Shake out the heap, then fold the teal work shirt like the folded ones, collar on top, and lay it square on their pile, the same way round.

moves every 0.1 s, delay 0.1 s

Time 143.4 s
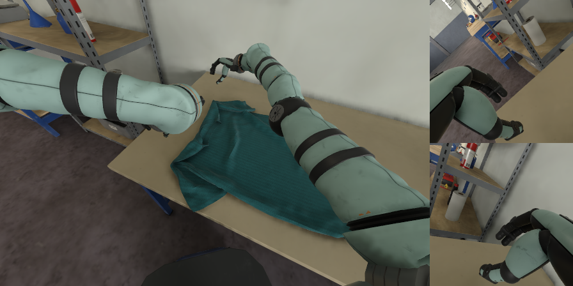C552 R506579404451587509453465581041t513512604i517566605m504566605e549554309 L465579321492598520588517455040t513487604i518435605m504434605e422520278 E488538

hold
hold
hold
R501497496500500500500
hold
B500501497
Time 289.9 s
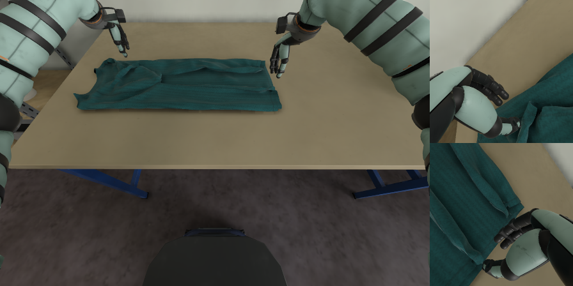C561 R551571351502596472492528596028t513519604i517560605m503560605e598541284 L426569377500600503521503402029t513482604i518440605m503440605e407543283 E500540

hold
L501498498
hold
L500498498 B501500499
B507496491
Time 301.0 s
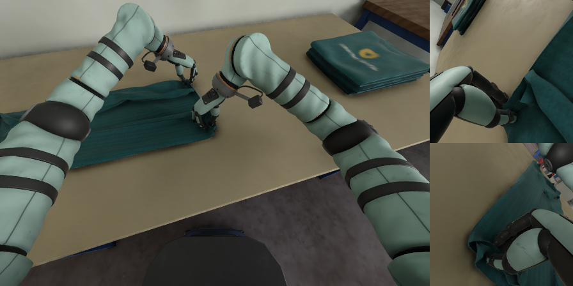C561 R497587312500600500404500472006t513529604i518546606m504547605e577569288 L479587360498600507404500472005t512473606i518456606m503455606e425558289 E500540

Rt500506500i500493498m500495500 L500501499t501485496i499506498m501503498
Rt500507500i500496499m500495500 Lt502471489i498514493m501507495
Rt500502499i500498499m500495499 Lt505460480i497521488m502511492
R500501500t500506498i499497499m500498499 Lt505460478i497523486m501513492
Rt502520493i498488495m500494497
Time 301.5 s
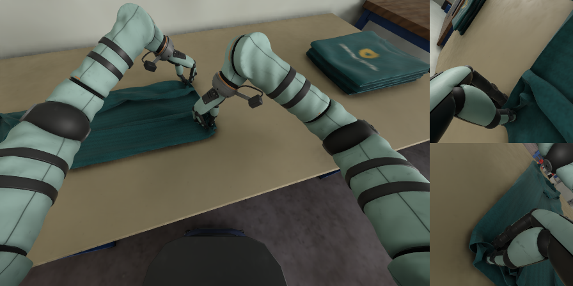C561 R497587312500600500404500472002t512530606i518544606m504544606e577569288 L479587360498600507404500472001t513471605i517458605m502457606e425559289 E500540

Rt504533485i497480490m501490494
Rt506540478i497474486m501487493
hold
hold
hold
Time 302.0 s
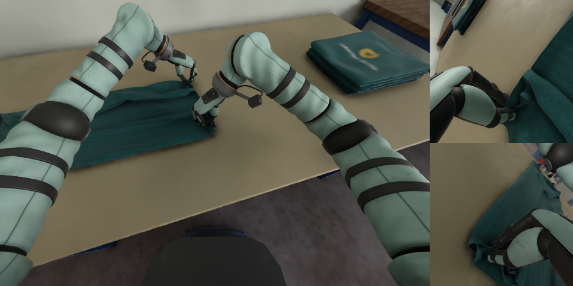C561 R496587312500600500404500472000t512532605i518542606m504542605e577569288 L479587360498600507404500472000t513470605i518458605m504457606e425558289 E500540

hold
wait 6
R500498499 L499498499
R499494499 L499494499
R498490499t506538478 L498490499
R497486498m502487493 L497485497501501500500
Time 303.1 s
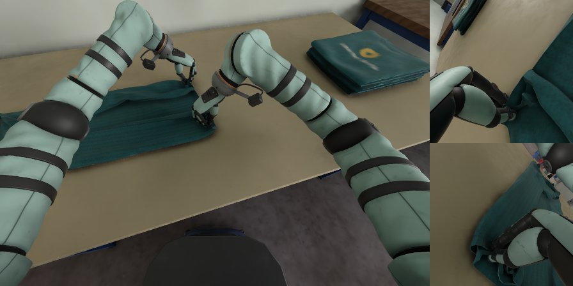C561 R496585312500600500404500472000t512533605i518542605m503542605e577568288 L478586360498600507404500472000t513470605i518458605m504457606e424558289 E500540

R497483497 L497483497
R497482498 L497482497501500500500
R497482498m502487492 L497482498
R497483498 L497482498501500500500
R497484498 L498483498
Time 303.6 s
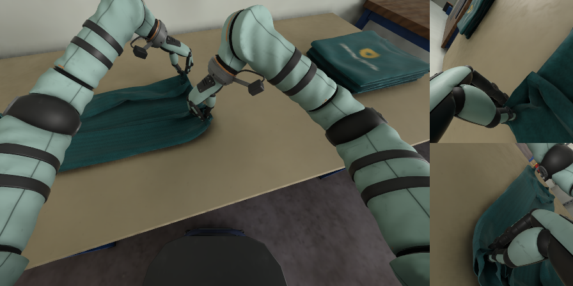C561 R494577311500600500404500472000t512533605i518541605m503542606e576562290 L477577359498600508404500472000t513470605i518458605m504457606e423554289 E500540

R498485498t506538478 L498484498501500501500
R499488498i496476486 L498487498
R499491499 L499491498
hold
R500498499
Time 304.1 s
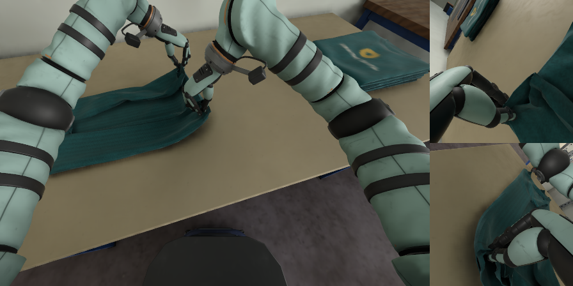C561 R493571311500600500404500472000t512533605i518541605m504542606e574557291 L476571359497600509404500472000t513470605i518458605m504457606e422550290 E500540

hold
hold
R499495498501500500500 L499494498501500499500
R498490498 L497489497
R496485497501500499500 L496484497501500499500
R494481496502500499500 L495481497501500499500
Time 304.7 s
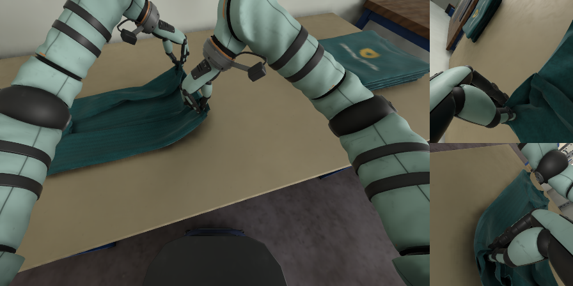C561 R492568311500600501404500472000t512533605i518541605m504542606e574556291 L475568359498599510404501473000t513470605i518458605m504457606e421550289 E500540

R493478496502500499500 L492478496502500499500
R491477495502500499500 L491476495502500498500
R489476494502500499500 L490476495502500498500
R489476494502500499500 L489476495502500498500
R489477495502500499500 L488477495502500498500
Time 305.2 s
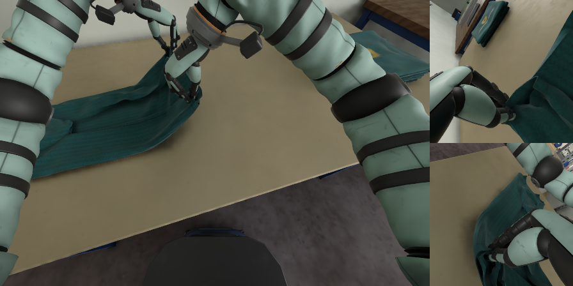C561 R487557309503600504404504472000t512533605i518541605m504542606e569546293 L470556357501599514404505473000t513470605i518458605m504457606e418545288 E500540

R488478494503500499500 L487478495502500498500
R487479494503500499500 L487478495502501498500
R486479494502500498500 L486479494502501498500
R485480493502501498500 L484480494502500497500
R483481492503501498500 L483480494502500497500
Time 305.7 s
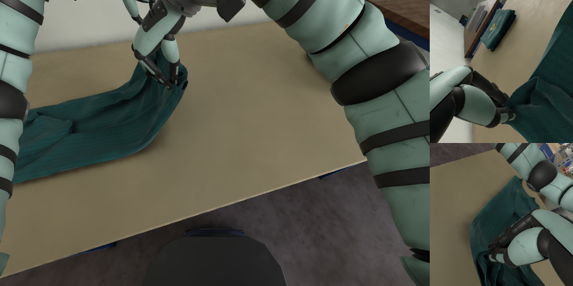C561 R480545306506599508404508472000t512533605i518541605m504542606e561535293 L462545355506598518404510474000t513470605i518458605m504457606e413540286 E500540

R483481493503500498500e478487497 L483481494501501498500
R483482493503500499500 L483482494501501498500
R484485493502500499500 L483485494502500498500
R486487494502500499500 L485487494502500498500
R489489495502500499500 L488489495501500498500
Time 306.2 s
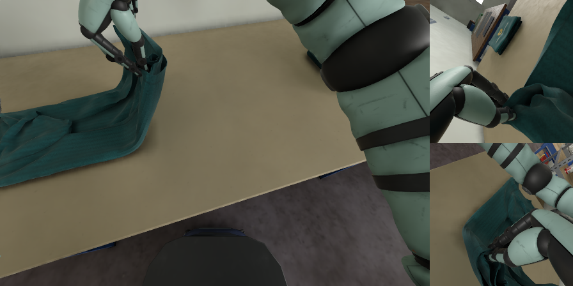C561 R470536303509599513405513473000t512533605i518541605m504542606e550525291 L453536352510597521405516475000t513470605i518458605m504457606e407537283 E500540

R493492496 L492492496
R497495497
L500498499
L501498499
hold
